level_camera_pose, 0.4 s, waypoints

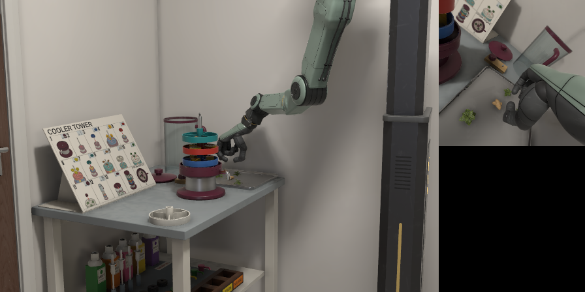R 41 478 2345, 1 100 1, -88 0 47, 11, tips 22 35 129, 23 78 131, 8 53 89, -14 48 80. Camera 548, 0 17 98, 100 1 0
R510619836501600501412500547011t500500500i500500500m500500500r500500500

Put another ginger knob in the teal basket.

R512625839500600500412500548011
